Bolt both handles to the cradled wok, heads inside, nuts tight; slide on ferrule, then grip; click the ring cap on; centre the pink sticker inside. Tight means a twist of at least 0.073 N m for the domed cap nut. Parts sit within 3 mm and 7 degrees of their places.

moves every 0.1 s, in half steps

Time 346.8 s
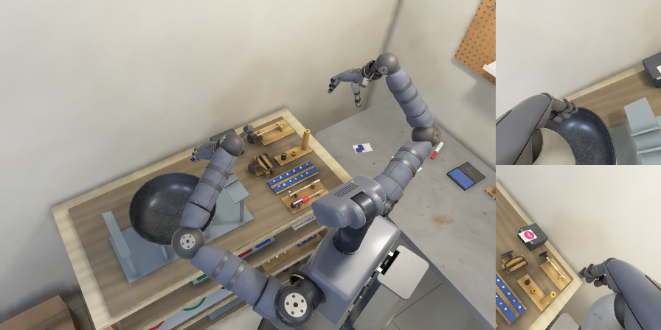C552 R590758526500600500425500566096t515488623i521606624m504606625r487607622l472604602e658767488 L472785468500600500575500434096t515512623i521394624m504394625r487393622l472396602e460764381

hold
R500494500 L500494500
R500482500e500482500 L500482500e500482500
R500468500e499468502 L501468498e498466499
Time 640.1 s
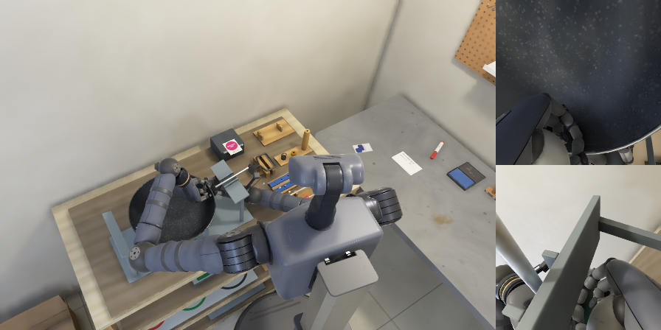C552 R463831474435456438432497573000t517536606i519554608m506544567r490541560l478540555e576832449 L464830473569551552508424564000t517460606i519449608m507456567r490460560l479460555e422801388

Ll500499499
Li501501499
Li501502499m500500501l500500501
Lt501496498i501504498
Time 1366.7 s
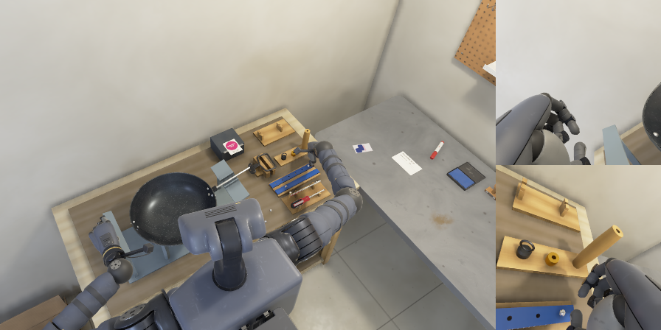C552 R573859533500600500497500600008t517530606i518564608m507544574r490540566l479539560e585789432 L385811417467577555540564434004t518467606i518439607m507457574r490460566l479461560e366787307

hold
R498514499
R499528497
R497538497
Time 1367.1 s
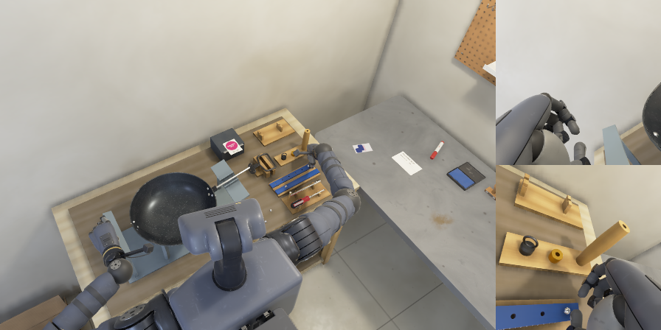C552 R573863532500600500497500600008t517530606i518564608m507544574r490540566l479539560e584790432 L385811417467577555540564434004t518467606i518439607m507457574r490460566l479461560e366787307

R499538497
R498528499500502500500
R500514500
R500506500
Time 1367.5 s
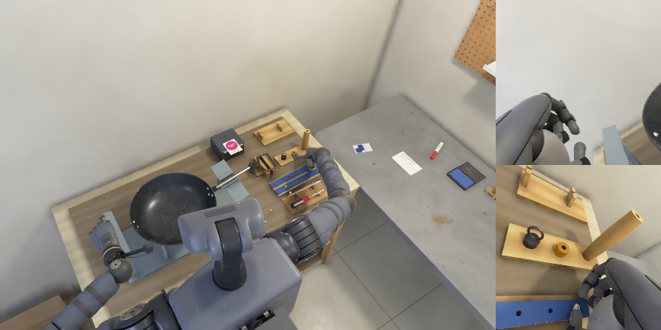C552 R573868532500600500498500600008t517530606i518564608m507544574r490540566l479539560e580793433 L385811418467577555540564434004t518467606i518439607m507457574r490460566l479461560e366787307

hold
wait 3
R503498499t500505500i500495500
hold
R503500499i501495500
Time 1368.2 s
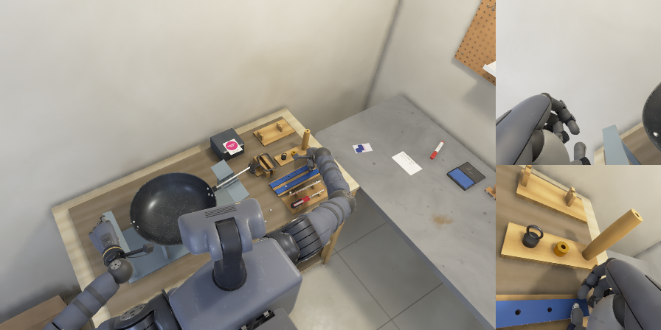C552 R573868532500600500498500600003t517534606i518561608m507544574r490540566l479539560e580793433 L385811418467577555540564434004t518467606i518439607m507457574r490460566l479461560e366787307

Ri501495500
Rt500497500i501495500
Rt500496500i500495500
Ri500495500
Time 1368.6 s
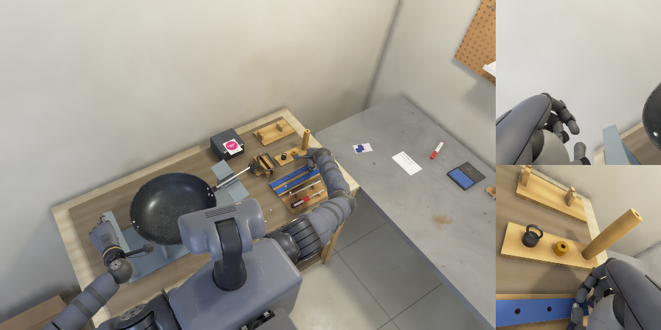C552 R573868532500600500498500600001t517533606i519555608m507544574r490540566l479539560e580793433 L385811417467577555540564434004t518467606i518439607m507457574r490460566l479461560e366787307

Rt500501500i500499500
Rt500501500i500498500
Rt500505500i500498499
Rt500505500
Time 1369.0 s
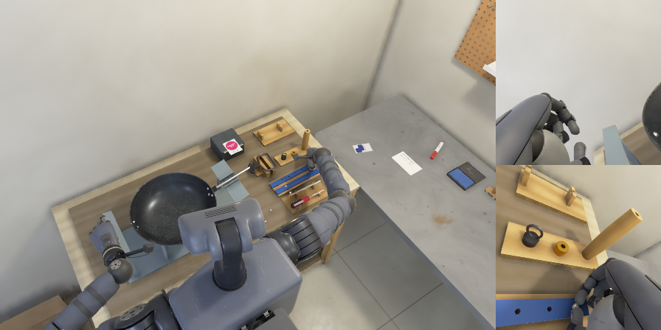C552 R573868532500600500498500600000t517533606i519553608m507544574r490540566l479539560e580793433 L385811417467577555540564434004t518467606i518439607m507457574r490460566l479461560e366787307

Rt500501500
Rt501501499i501497499m500500498r500500498l500500498
Ri501497498m500500497r500500497l500500497
Rt501503499i501496499m500500497
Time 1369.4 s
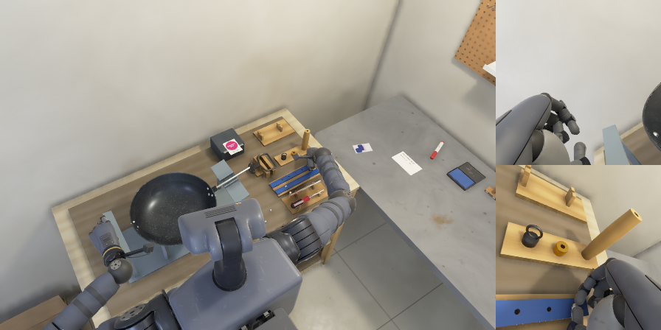C552 R573868532500600500498500600000t518534606i519552608m507544573r490540564l479539558e580793433 L385811417467577555540564434004t518467606i518439607m507457574r490460566l479461560e366787307

Rm500500497r500500497l501500498
Ri500497499m500500497l500501498
Rt500503498i500497498m500500497r500501498
R499500497t500504498i500496497m500500497r500501498l500501498
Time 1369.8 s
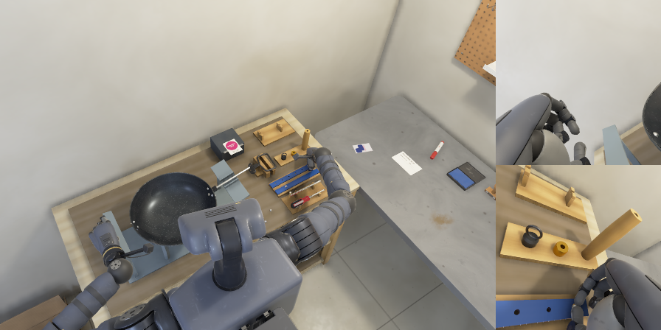C552 R573868532500600500498500600000t518535606i519552608m507544569r490541561l479540555e580793433 L385811417467577555540564434004t518467606i518439607m507457574r490460566l479461560e366787307

Rm500500497r500501498l500501498
R500496500r500501498
Ri501496498r500501498l500501499
R500494500
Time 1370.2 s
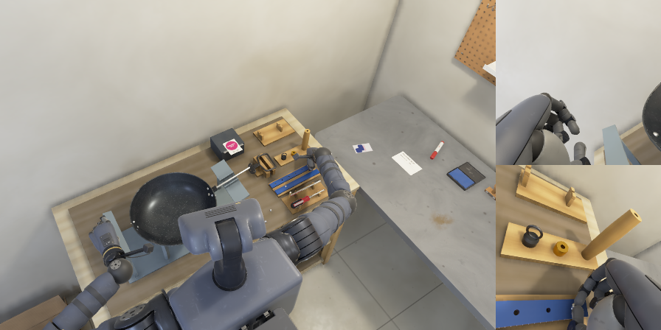C552 R573867532500600500498500600000t517536606i519550607m507544566r490542559l478541553e581793433 L385811417467577555540564434004t518467606i518439607m507457574r490460566l479461560e366787307

R500494500
R500494500t500502499i500498499
R500492500m500500501r500500501l501499501
R500492500
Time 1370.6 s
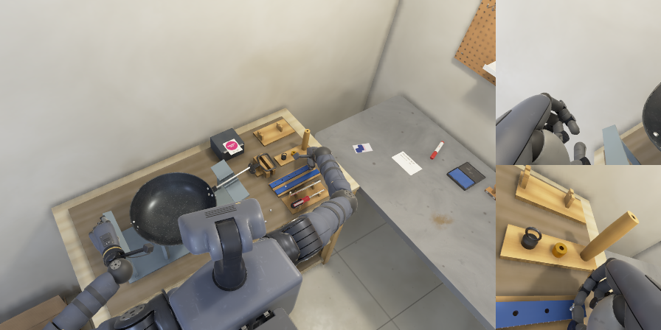C552 R573866532500600500498500600000t517535606i519550607m507544566r490542559l478541553e582792433 L385811418467577555540564434004t518467606i518439607m507457574r490460566l479461560e366787307

R500492500t501502499
hold
hold
Rm500500501r500499501l500500501
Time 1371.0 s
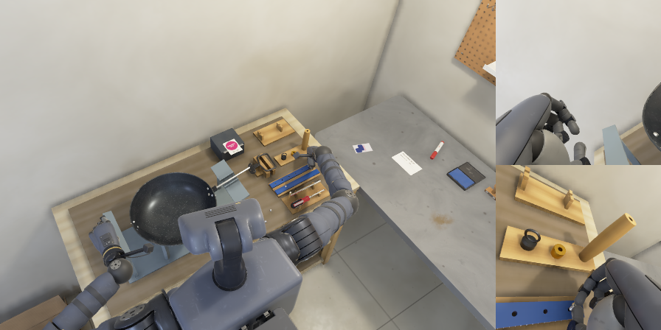C552 R573865532500600500498500600000t518535606i519550607m507544567r490542559l479540554e582792432 L385811417467577555540564434004t518467606i518439607m507457574r490460566l479461560e366787307

hold
hold
R500492500
R500480500
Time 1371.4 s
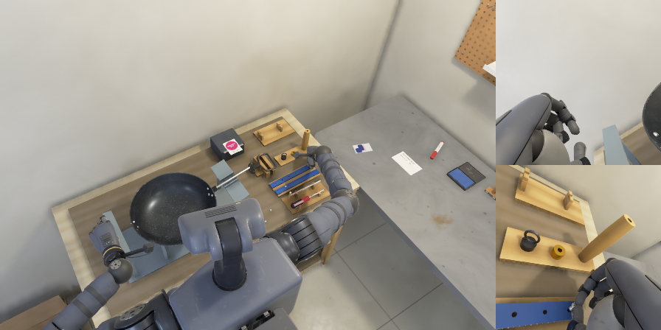C552 R573864532500600500498500600000t518535606i519550607m507544568r490541560l479540555e582792432 L385811418467577555540564434004t518467606i518439607m507457574r490460566l479461560e366787307

R500460500
R499440497
R493424492499500502500e538454493
R481418485497500503500e539448491
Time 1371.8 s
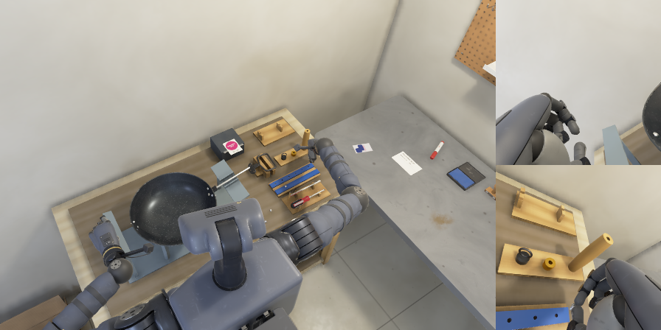C552 R572850531499600500498500600000t518536606i519550607m507544568r490541560l479540555e589785431 L385811418467577555540564434004t518467606i518439607m507457574r490460566l479461560e366787307

R461424469493502506500e539448487
R442434454491502509500t500503499
R432440447491502511500t500504499i500497499l500500499
R430442446491504511500m500500499r500501499
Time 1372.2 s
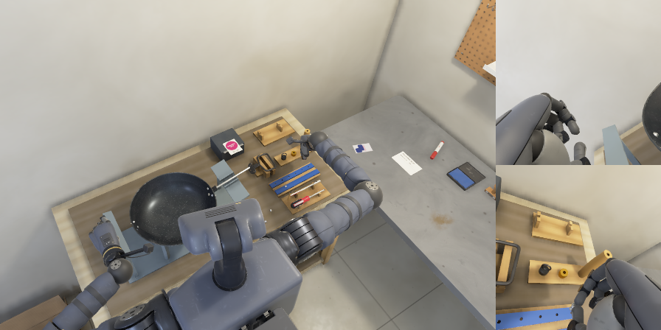C552 R559836521493600495500505600000t517536606i519551608m507544568r490541560l478540554e596774428 L385811417467577555540564434004t518467606i518439607m507457574r490460566l479461560e366787307

R428442446489504510500t501504498i501496498m500501498r499501498l500500498
R428440446489504510500t501505498
R430442446491504511500
R430442446491504511500r500500499
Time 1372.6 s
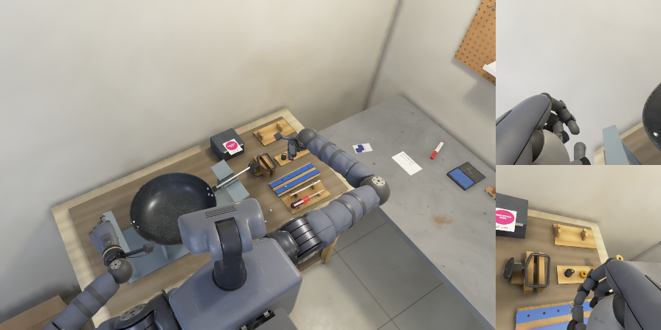C552 R544823509486598488503512599000t518536607i520550608m507545566r490542558l478540553e600766427 L385811418467577555540564434004t518467606i518439607m507457574r490460566l479461560e366787307

R430442446488502512500
R430442446488502512500
R430442446491504511500
R427446447491504511500
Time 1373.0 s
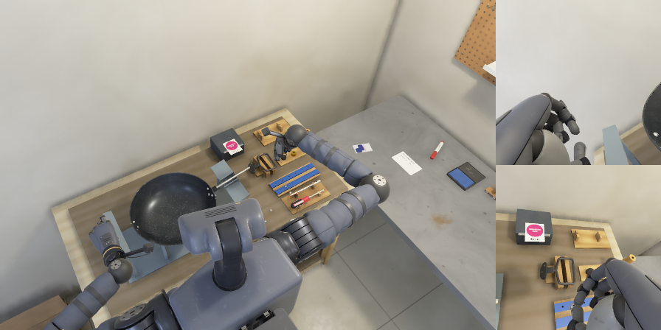C552 R528811497477596482504520598000t518536607i520551608m507545566r490542558l478540553e599764428 L385811418467577555540564434004t518467606i518439607m507457574r490460566l479461560e366787307

R422462449488504512500
R415480451484504515500
R409492453484504517500
R407496454484506517500l501501500
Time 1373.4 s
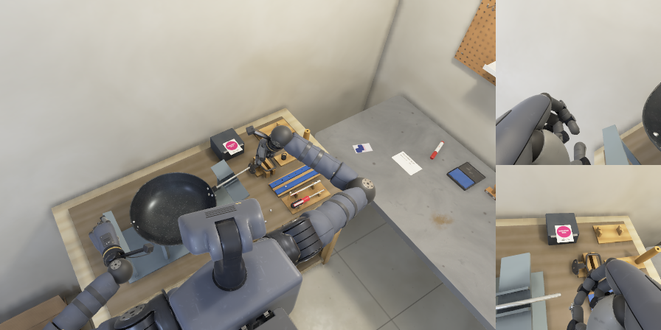C552 R509806486466590473505530595000t518536607i520551608m507545566r490542558l478540553e592775433 L385811418467577555540564434004t518467606i518439607m507457574r490460566l479461560e366787307

R407498454484506517500t500503498i500497498
R407498454485506518500m500499501r500500501l501500501
R408498452485506518500
R408498452484506517500m500499502r500500502l500499502
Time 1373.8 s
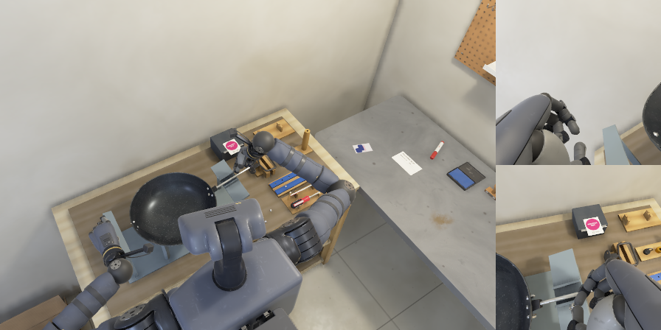C552 R488805475454581465505542591000t517536606i519550608m507544566r490542559l479541554e579786438 L385811417467577555540564434004t518467606i518439607m507457574r490460566l479461560e366787307

R407498454484506517500
R407498454485506518500
R408502452485506518500
R408506452485506518500
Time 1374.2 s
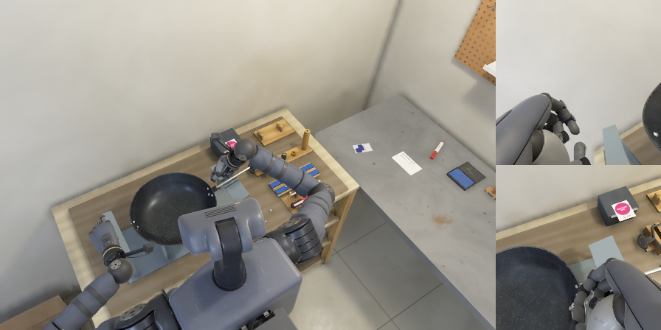C552 R467805465442570459503552585000t517536606i519550608m507543568r490542560l478540555e565795442 L385811418467577555540564434004t518467606i518439607m507457574r490460566l479461560e366787307

R410516451486504516500
R412528452487504514500
R415536451490504513500
R415538451491506511500e444536483
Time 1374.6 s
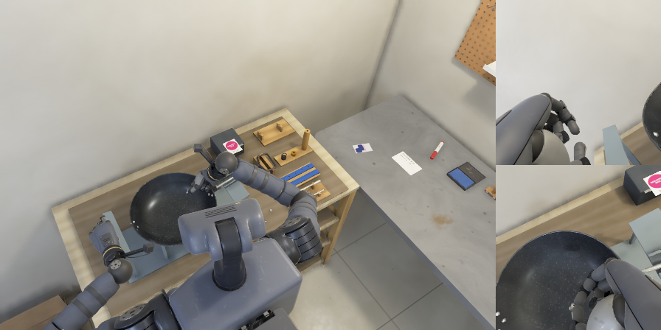C552 R447811454434560455500560580000t517536606i519550608m507543568r490542560l478540555e551804440 L385811418467577555540564434004t518467606i518439607m507457574r490460566l479461560e366787307

R415536451491506511500
R413536450491504511500
R413538450488504512500
R415536451490504513500
